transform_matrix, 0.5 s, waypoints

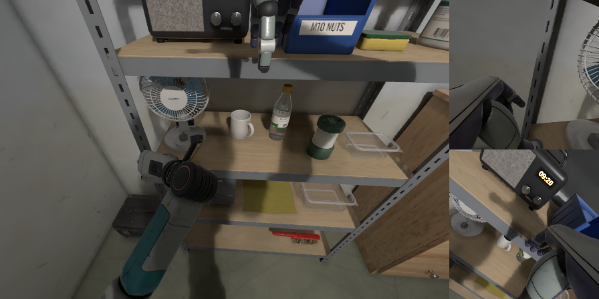R 450 -29 1183, 0 0 -100, 100 0 0, 93, tips 15 -10 122, 21 103 119, 4 105 123, -13 105 119, -28 101 98. L 513 219 886, 78 21 -60, 8 -97 -23, 34, tips 15 -11 122, 15 -84 123, 6 -36 87, -9 -31 78, -19 -33 70. Camera 146 6 1247, 75 5 -66, 6 -100 0
right matrix: 0.000 1.000 0.000 0.450 1.000 0.000 0.000 -0.029 0.000 0.000 -1.000 1.183; gripper: 0.093; thumb: 0.015 -0.010 0.122; index: 0.021 0.103 0.119; middle: 0.004 0.105 0.123; ring: -0.013 0.105 0.119; little: -0.028 0.101 0.098
left matrix: 0.626 0.082 0.776 0.513 -0.129 -0.970 0.207 0.219 0.769 -0.230 -0.596 0.886; gripper: 0.034; thumb: 0.015 -0.011 0.122; index: 0.015 -0.084 0.123; middle: 0.006 -0.036 0.087; ring: -0.009 -0.031 0.078; little: -0.019 -0.033 0.070

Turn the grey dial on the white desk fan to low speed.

right matrix: 0.001 1.000 0.000 0.450 1.000 -0.001 0.001 -0.029 0.001 0.000 -1.000 1.183
left matrix: 0.402 0.599 0.692 0.599 0.261 -0.800 0.541 0.160 0.878 -0.036 -0.478 0.861; gripper: 0.033; index: 0.016 -0.084 0.123; middle: 0.006 -0.037 0.087; little: -0.018 -0.033 0.070
